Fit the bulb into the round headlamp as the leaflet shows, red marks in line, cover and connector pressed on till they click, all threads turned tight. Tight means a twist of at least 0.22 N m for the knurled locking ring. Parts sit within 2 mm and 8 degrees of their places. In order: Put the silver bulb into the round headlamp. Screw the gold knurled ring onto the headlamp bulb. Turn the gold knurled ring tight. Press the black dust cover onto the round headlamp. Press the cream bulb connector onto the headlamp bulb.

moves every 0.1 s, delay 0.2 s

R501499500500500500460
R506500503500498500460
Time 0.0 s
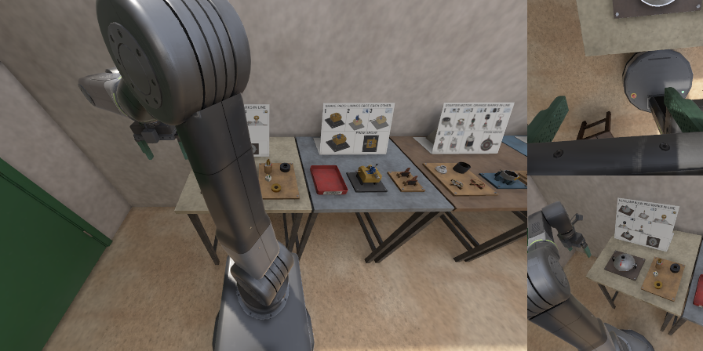C544 R420591367500600500600500502110e481507302

R513501508500496500460
R523501516500492500500
R532502523500488500460
R540503528500485500473
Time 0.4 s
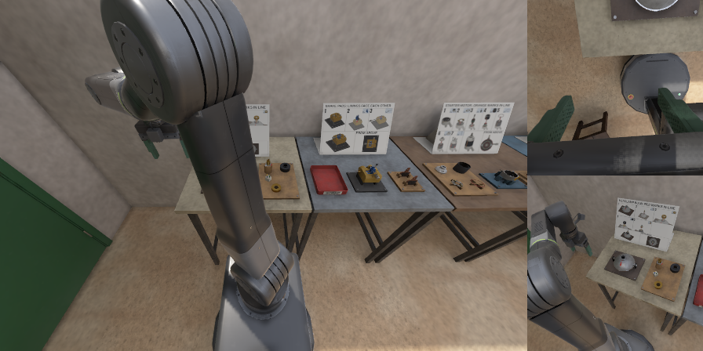C544 R423591369500600500600500506085e481507302

R545504532500483500500
R546504533500482500500
R546504533501482500500
R546503533501483500500
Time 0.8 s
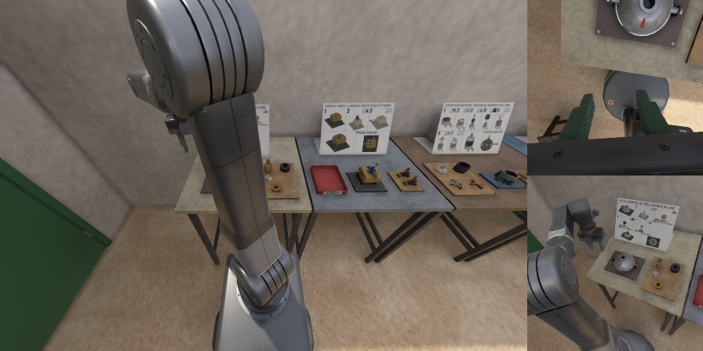C544 R440593382500600499596501529047e484507305

R547503533501483499500
R546506534500482499500
R545509533500482499500
R545513533501482500500
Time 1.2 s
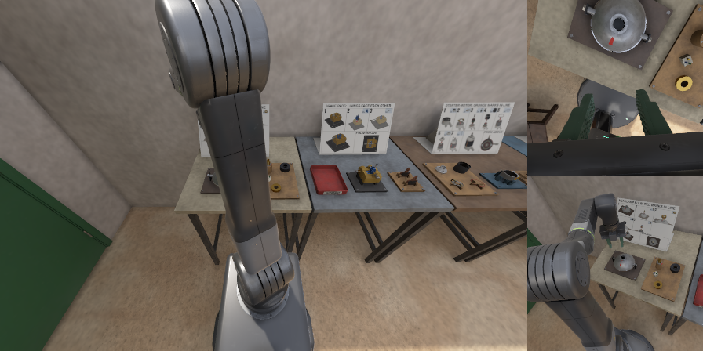C544 R459595397500600500585501553047e486508312

R544517532501482500500
R543521530501483499500
R541525529501483499500
R539528528501482499500
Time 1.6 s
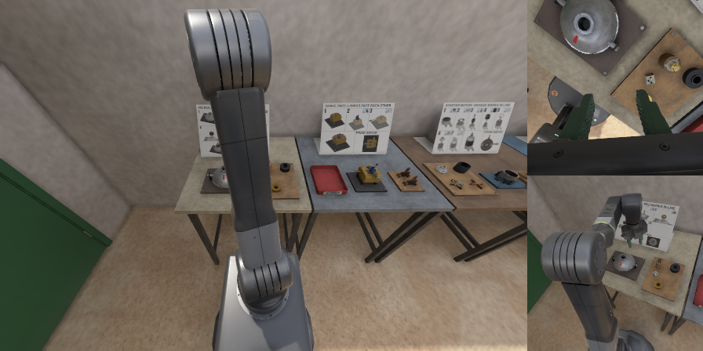C544 R478601411499600499568501574047e488511323

R538531528500482500500
R535534526500483500500
R532537523501483499500
R525539517501487499500
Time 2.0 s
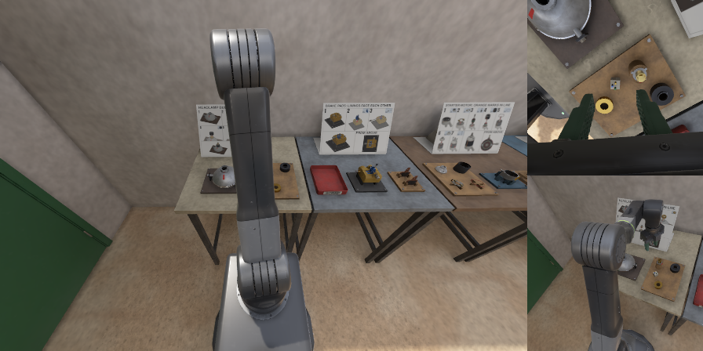C544 R495614423499600499546501589047e491517337

R517539511501494500500
R508532505501498500500
R503522501
R500511499
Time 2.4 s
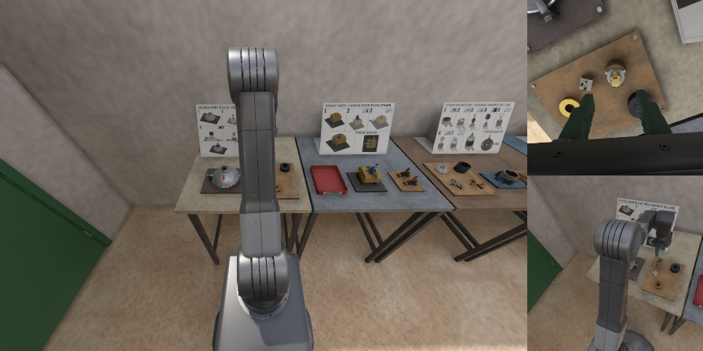C544 R504631430499600500532501595047e494524350

R500504500
hold
hold
hold
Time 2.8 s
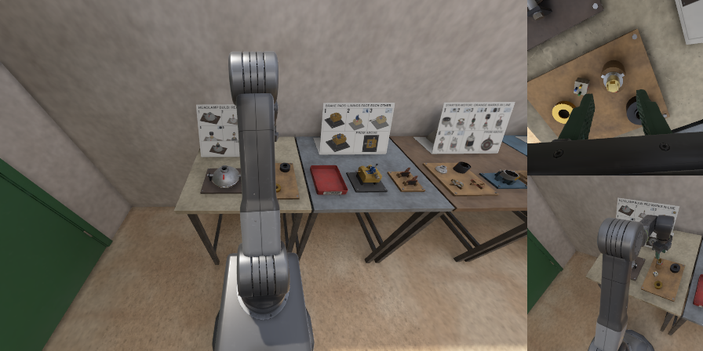C544 R504635431500600500532500595047e494526353

hold
hold
R500498498
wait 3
R500506498
R501513497
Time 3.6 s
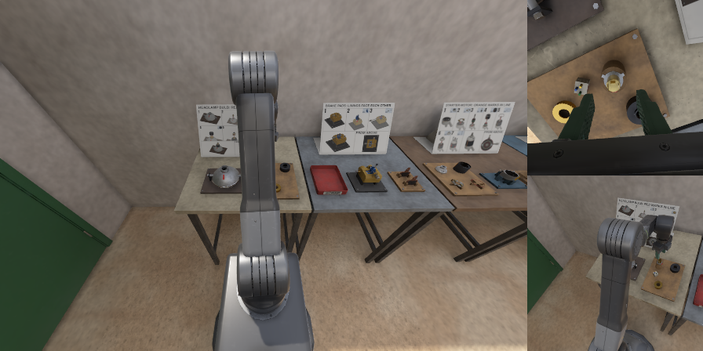C544 R504635430500600500532500595047e494526353

R501520496
R501522497
R501523498
R501522499
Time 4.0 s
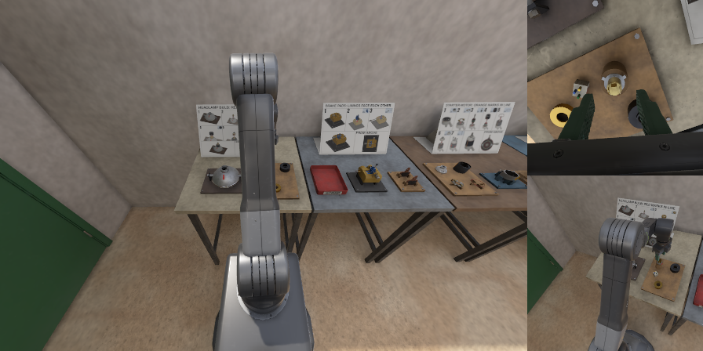C544 R505640430500600500532500595047e494528355

R500518499
R500512499
hold
R500501499
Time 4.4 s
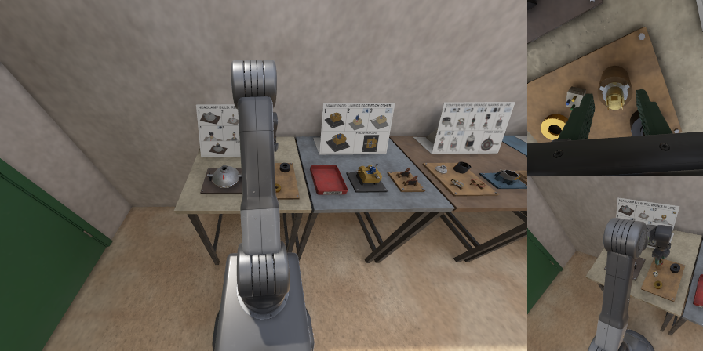C544 R505650429500600500532500595047e494531359

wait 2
R500499499500500500460
R500499499500500500460
R500499499500500500460
hold
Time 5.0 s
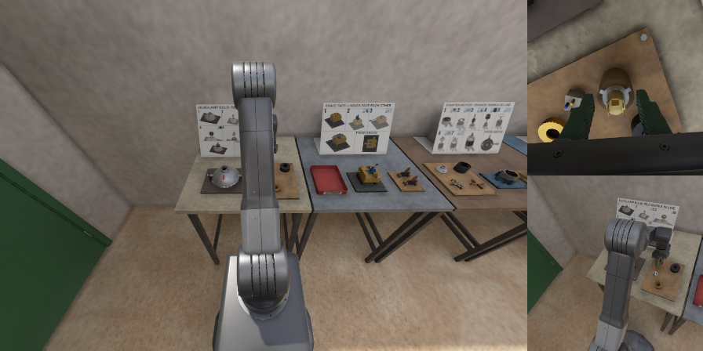C544 R505651429500600500532500595047e494532360

R500499500500500500467
hold
R500498499
R500490499
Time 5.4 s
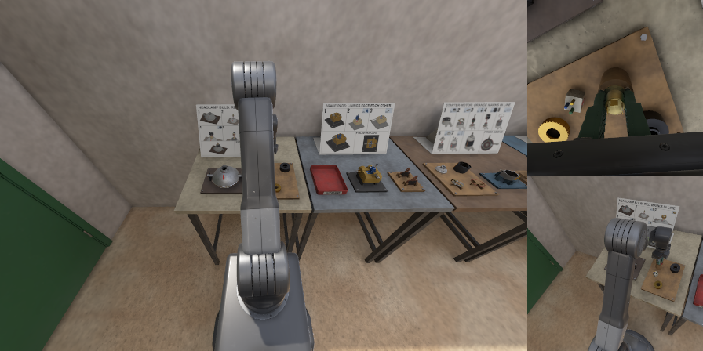C544 R505651429500600500532500595019e494532360

R500481499
R500472499
R500467499500501500500
R498464498500507500500
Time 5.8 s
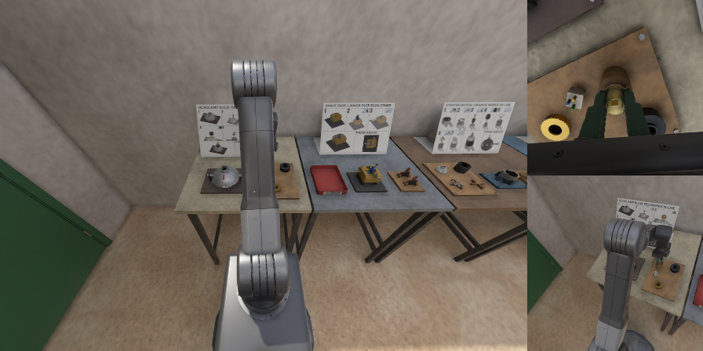C544 R505647429500600500532500595019e494530358

R495465497500514500500
R488468495500518500500
R480473494499519500500
R473481492499519500500
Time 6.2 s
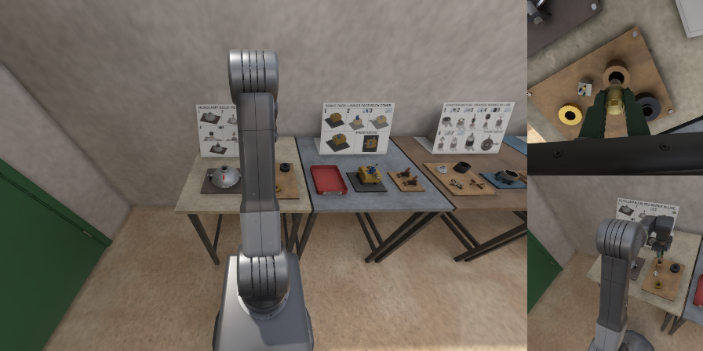C544 R504633429500600500542500591019e494525351

R468489490500519500500
R466495489500519500500
R465498489500520500500
R465500490500520500500
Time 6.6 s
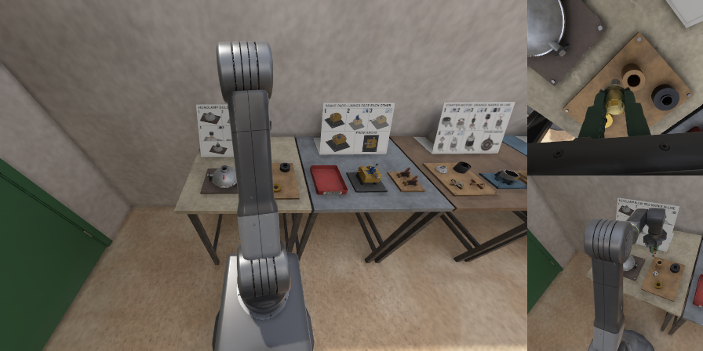C544 R493625426500600500566500575019e490521345

R465499489500519501500
R465499489500519501500
R465499489500519500500
R465499489500520500500
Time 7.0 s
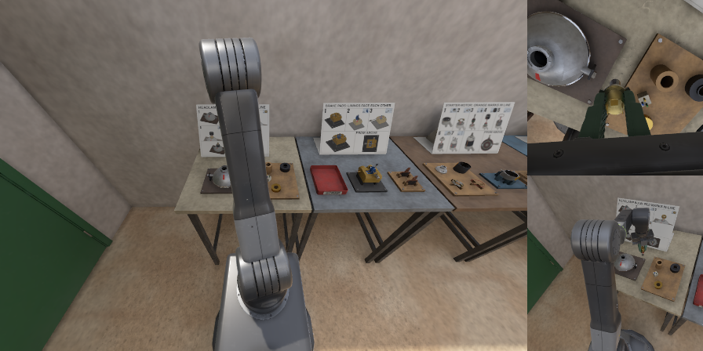C544 R478624422500600500585500553019e484520341

R466499489500520501500
R466499489500519501500
R467500490500518500500
R473502492500515500500
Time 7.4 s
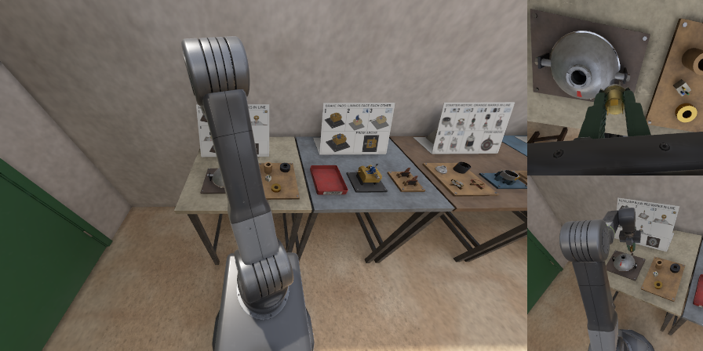C544 R463624417500600500597500526019e478519338

R480504493500511500500
R489505496500506501500
R496506497
R500504499
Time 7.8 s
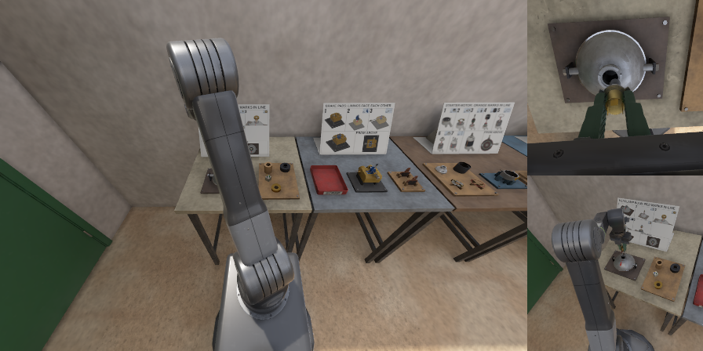C544 R451625414501600500600499504019e473520337

R501501499
hold
hold
hold
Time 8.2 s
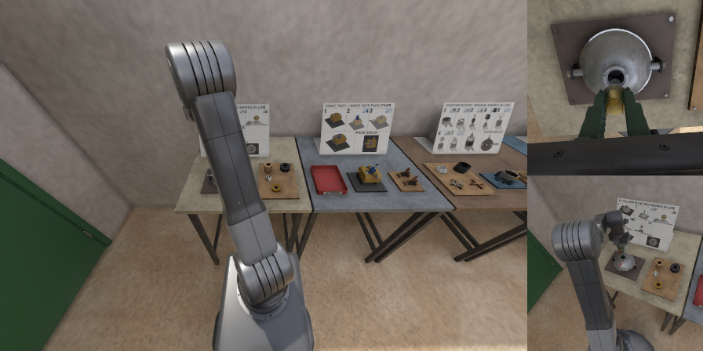C544 R450627414500600500600500502019e473520338

hold
R502499499
hold
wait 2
R500505498
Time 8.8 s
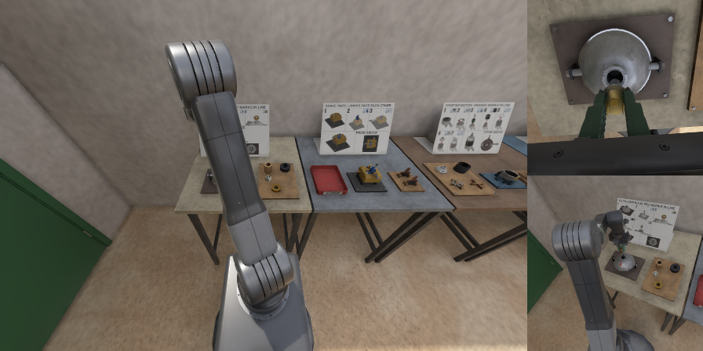C544 R450627414500600500600500502019e473520338

R500512498
R501518498
R501520499
R501520499
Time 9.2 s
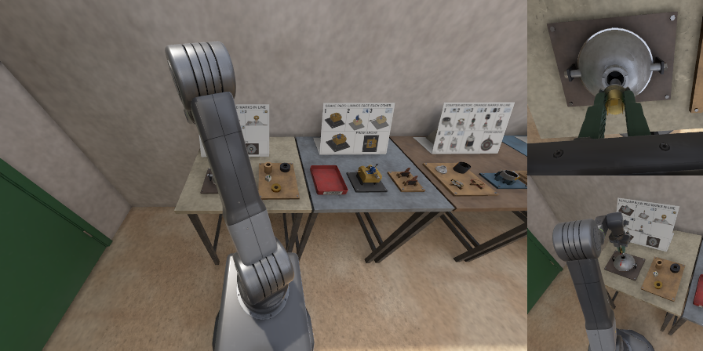C544 R450631413500600499600500502019e472521339

R501518499
R501514499
R501509499
R501507499
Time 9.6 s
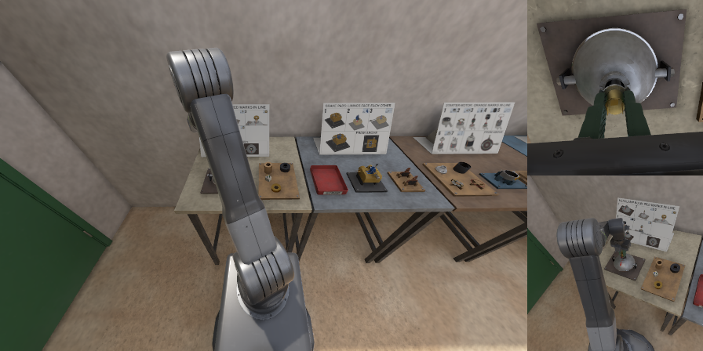C544 R450640413500600499600500502019e470524342

R500507499
R500507499
R501506499
hold
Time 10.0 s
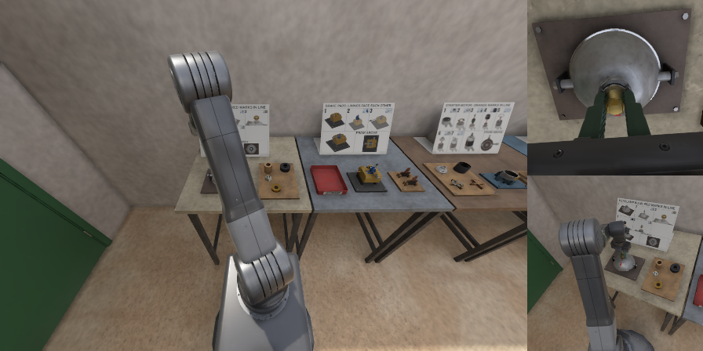C544 R450643413500600499600500502019e469525344

hold
R501501499500500500516
hold
hold
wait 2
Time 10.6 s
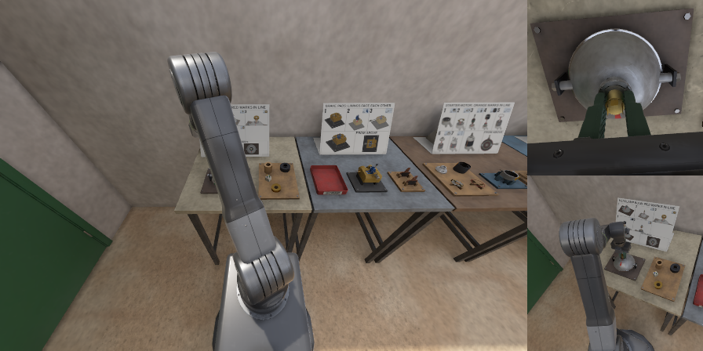C544 R450644413500600500600500503019e469526345

hold
R501497499500500500540
R501491499500495500500
R501483499500489500500
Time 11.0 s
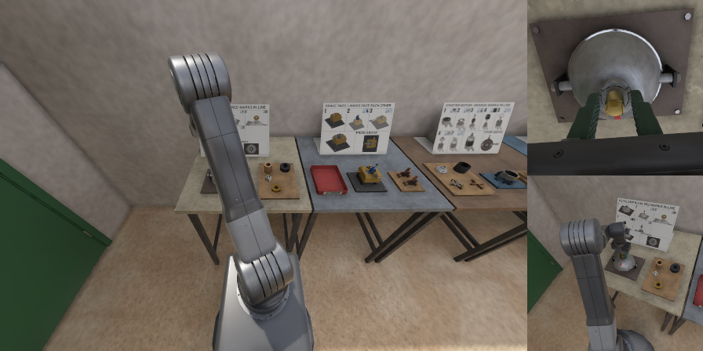C544 R450645413500600500600500503045e469526345

R504475498501484500500
R508473497501481500500
R516478495500480500500
R524486493499479500500
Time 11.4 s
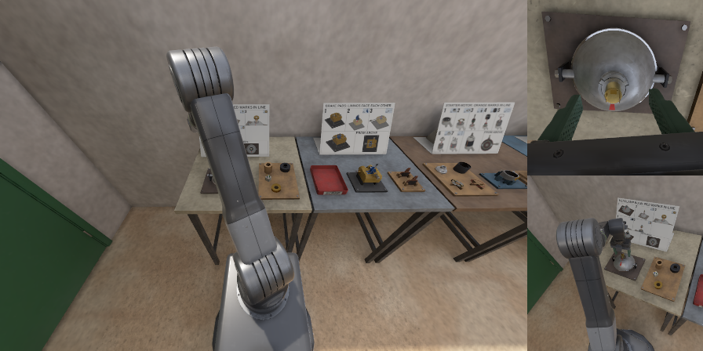C544 R451637413500600500598500520075e471523342

R535494490500475500500
R544500488500471500500
R549503486500468500500
R550503486500466500500
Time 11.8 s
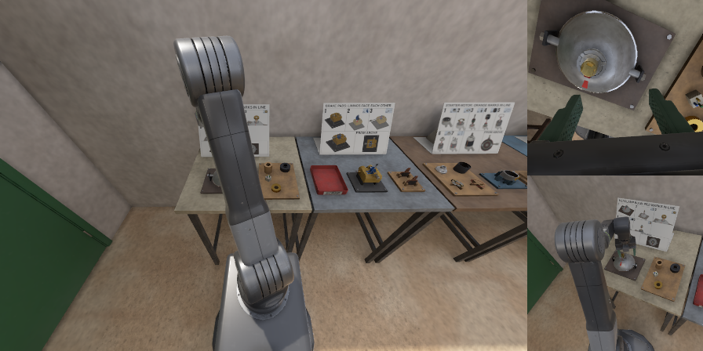C544 R463632410500600500585500553075e477519337

R550503486500465499500
R550503486500465499500
R551503485500465500500
R550504485500465500500
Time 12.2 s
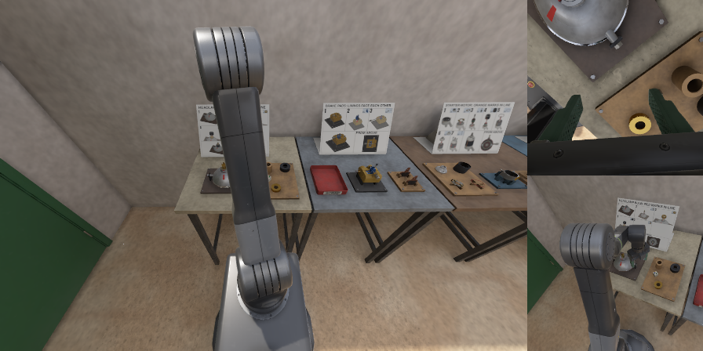C544 R484634405500600500549500587075e486516334

R547507487500466499500
R543511488500469499500
R535518490500477500500
R526525492500486500500
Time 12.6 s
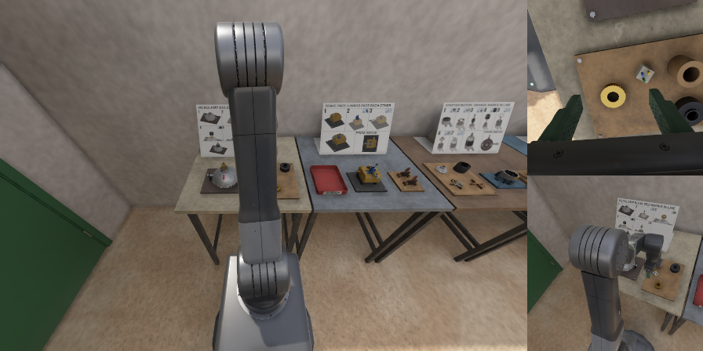C544 R505637400500600500500500600075e494514333

R516531495500494499500
R508531497
R503524498
R501515499501500500500
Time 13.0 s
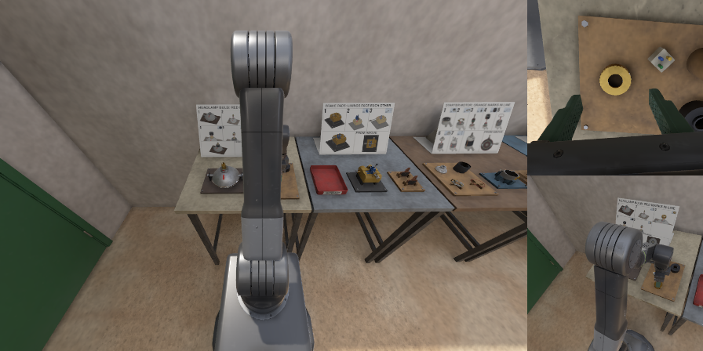C544 R514648397500600499482501598075e499517339

R500507499
hold
hold
hold
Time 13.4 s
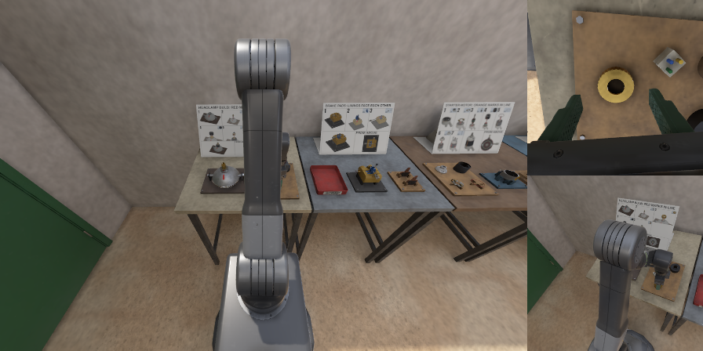C544 R515654397500600500482500598075e499520345

hold
R499499499
hold
R499499499
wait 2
R500506499
R500514500
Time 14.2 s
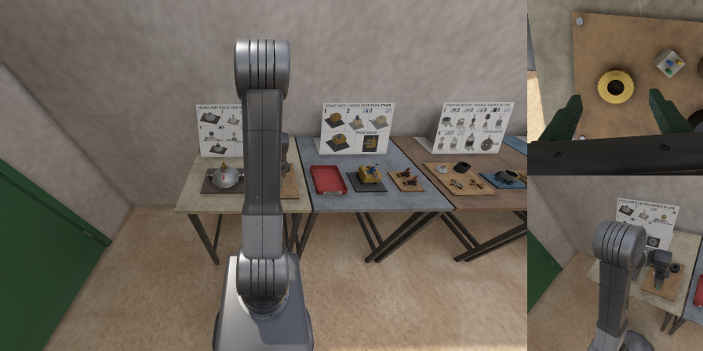C544 R515654397500600500482500598075e499520344

R499520500
R499521499
R500517499
R500511499
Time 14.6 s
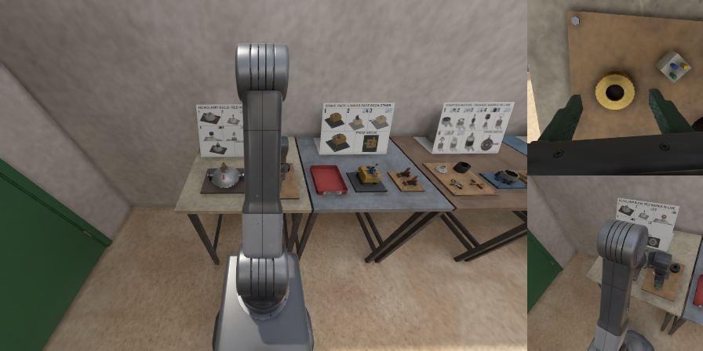C544 R515659397500600500482500598075e499523349

R500505499
hold
hold
R500499499500500500460
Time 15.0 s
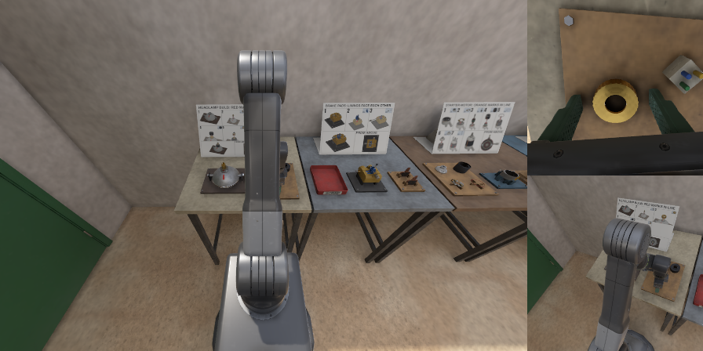C544 R514665397500600500482500598075e499526353

R500500499500500500460
R500500500500500500460
hold
R500499499500500500460
R500499498500500500460
R500498499500499500490
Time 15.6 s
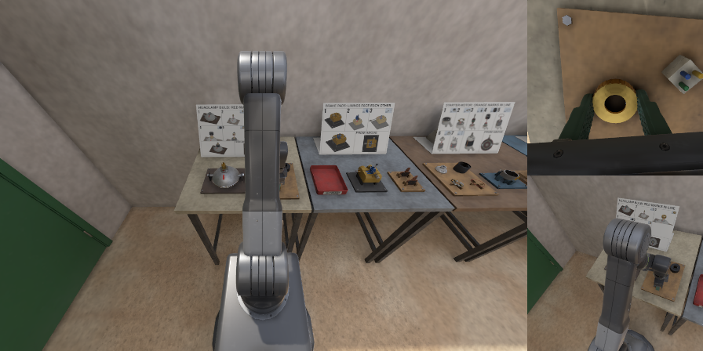C544 R515665397500600500482500598047e499526353

R500490499500497500490
R500480499500494500490
R500467499500487500500
R499458499500480500500
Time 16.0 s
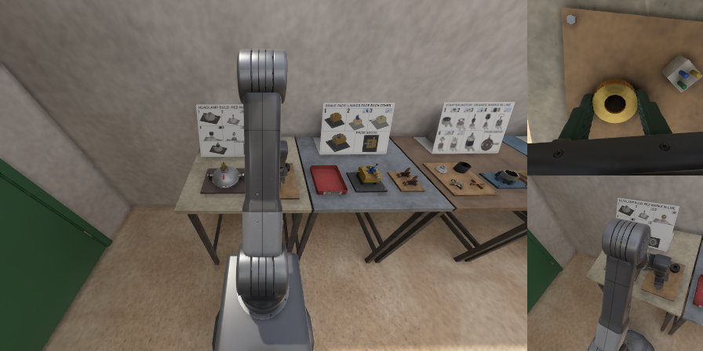C544 R515662397500600500479500598047e499525352

R497451500500475500500
R494451501500474500500
R486458503500476500500
R477468505500478500500
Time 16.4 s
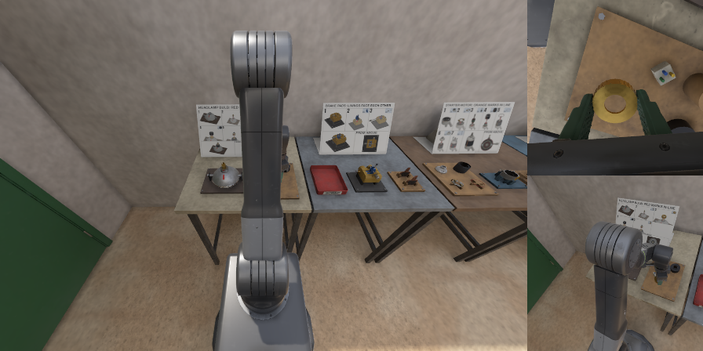C544 R514644397500600500450500587047e499517339

R467479508500477500500
R458487511500475500500
R450494513500474500500
R447498513500472501500
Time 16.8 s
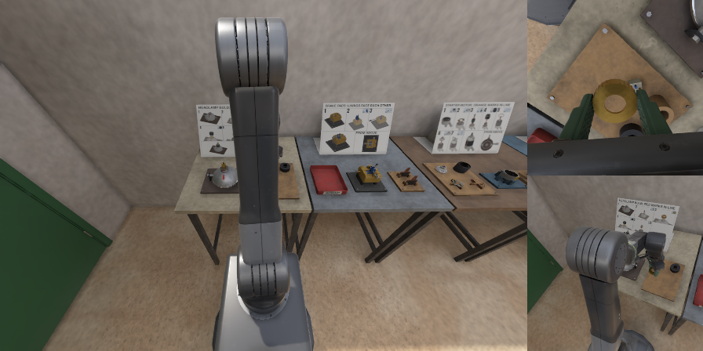C544 R502632400500600500423500564047e495513330

R446499513500471501500
R446499514500472501500
R446500513500472501500
R448500513500472501500
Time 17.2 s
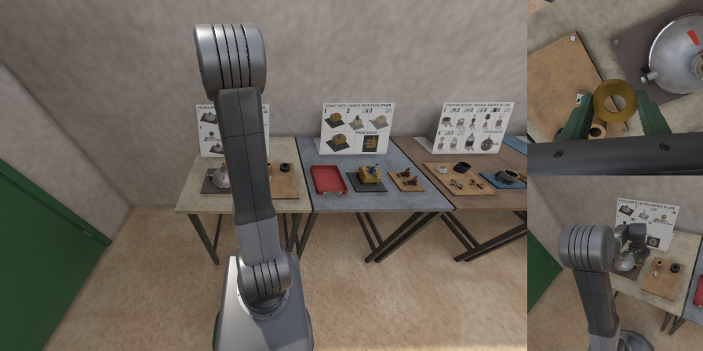C544 R480631406501600500404501527047e487515332

R452499512501474501500
R457500511501477501500
R468501508500483500500
R479503504500489500500
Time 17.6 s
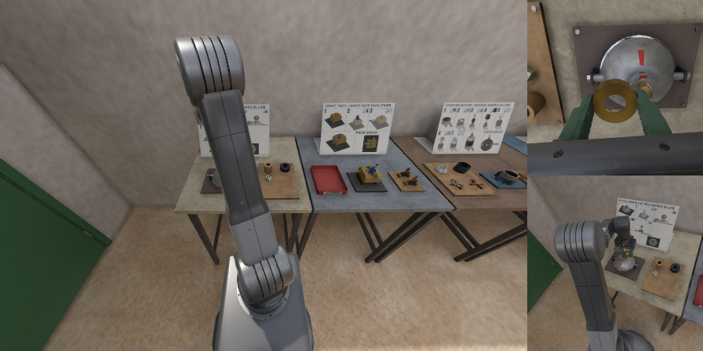C544 R458631411500600500401500487047e477519337

R490505502500495501500
R496507500
hold
R501501499
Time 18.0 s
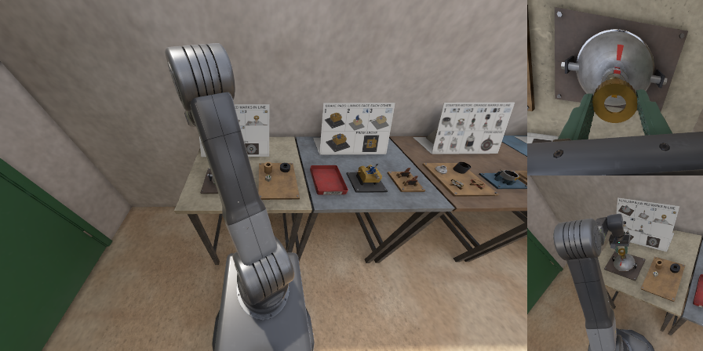C544 R450633413500600500404500473047e472522340

hold
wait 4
R502499499
hold
hold
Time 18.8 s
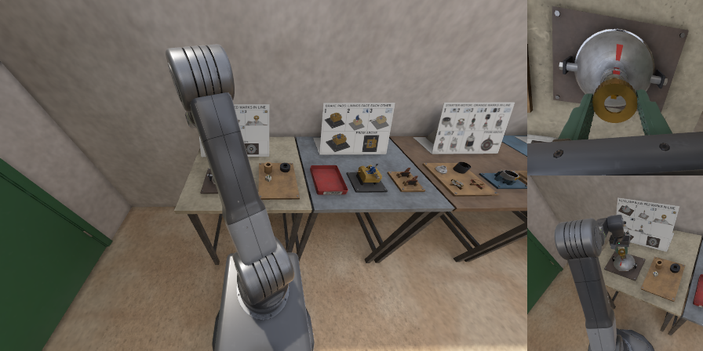C544 R450634414500600500404500474047e471522340

hold
R501505499
R501510499
R500514499
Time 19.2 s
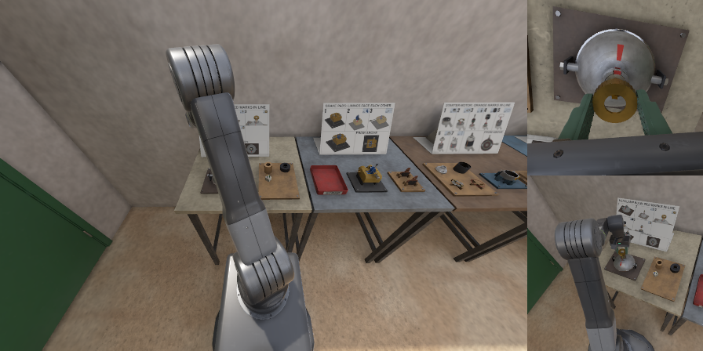C544 R450634414500600500404500474047e471522340

R500515499
R501514498501499500500
R501513499
R501511499
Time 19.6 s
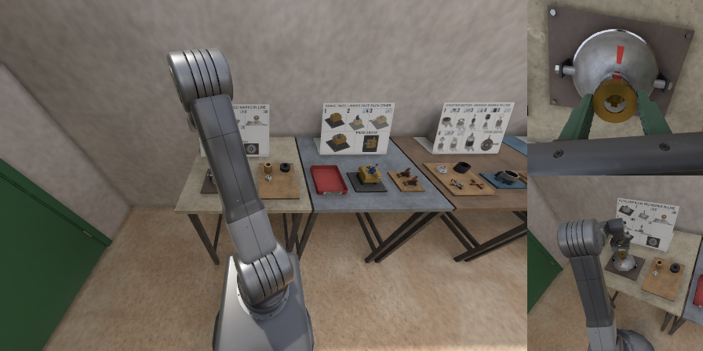C544 R450640414500600499404500474047e470524343

R501508499
R501506499
R501506499
hold
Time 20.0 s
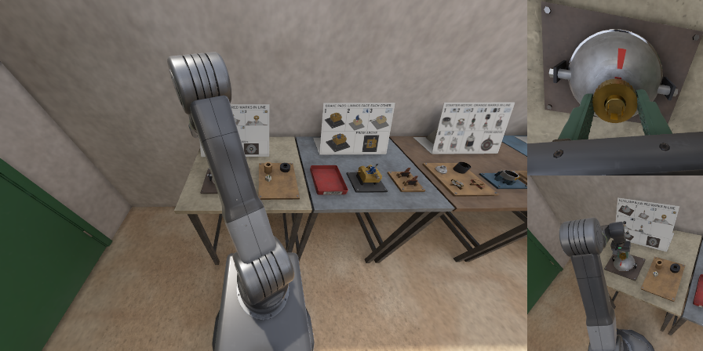C544 R450645413500600500404500473047e469526345

hold
R501501499500508500500
R501501499500518500500
R501501499500534500500
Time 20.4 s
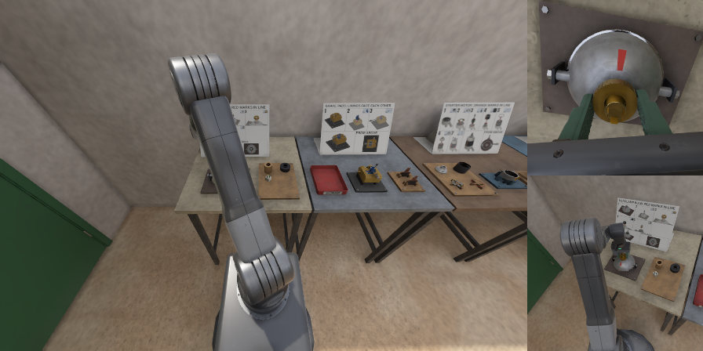C544 R450646414500600500404500473047e468527346

R501501499500547500500
R501501499500554500500
R501501499500555500500
R501501499500555500500
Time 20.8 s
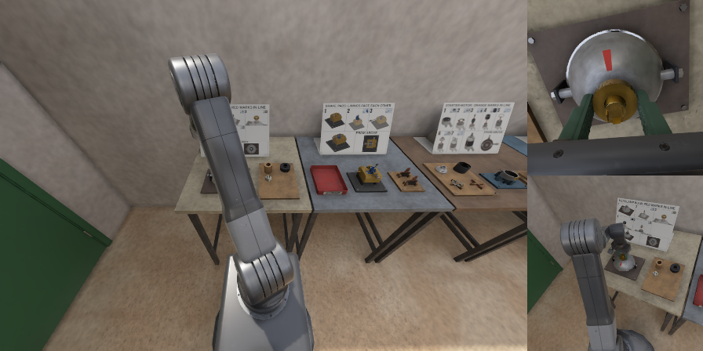C544 R450646414500600500402500518047e468527346

R501501499500556500500
R501501499500556500500
R501501499500555500500
R501501499500555500500
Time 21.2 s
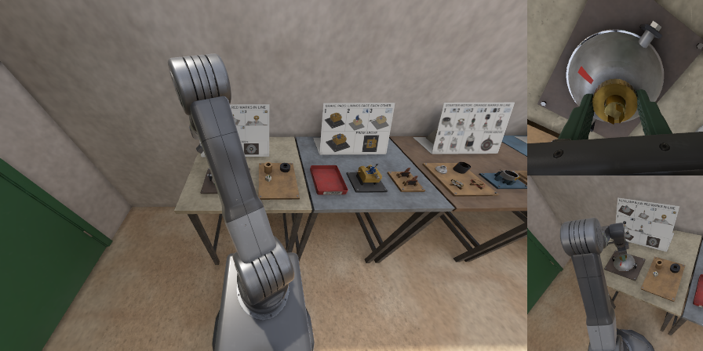C544 R450646414500600500446500584047e468527346

R501500499500556500500
R501500499500556500500
R501500499500555500500
R501500499500555500500
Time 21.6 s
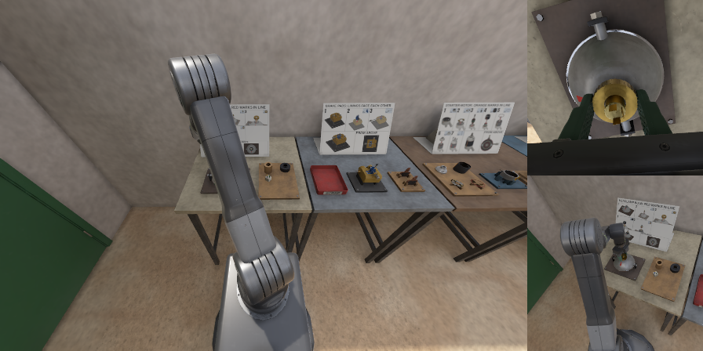C544 R450646414500600500524500597047e468527346

R501500499500555500500
R501500499500554500500
R501500499500554500500
R501500499500555500500
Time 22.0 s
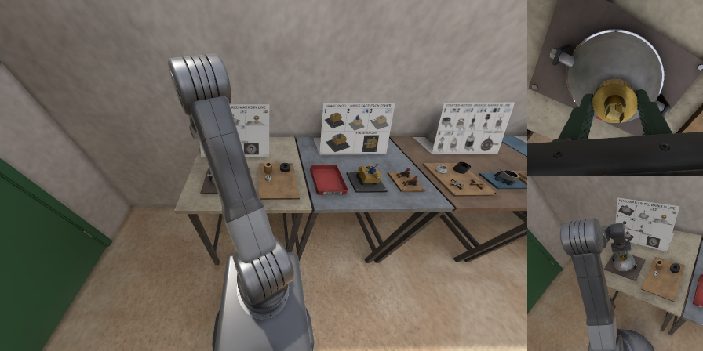C544 R450646414500600500587500549047e468527346

R501500499500555500500
R501500499500555500500
R501500499500555500500
R501500499500554500500
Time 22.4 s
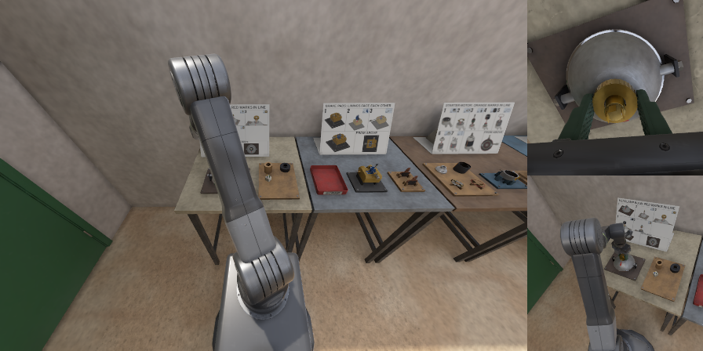C544 R450646414500600500596500470047e468527346

R501500499500554500500
R501500499500555500500
R501500499500555500500
R501499499500555500500
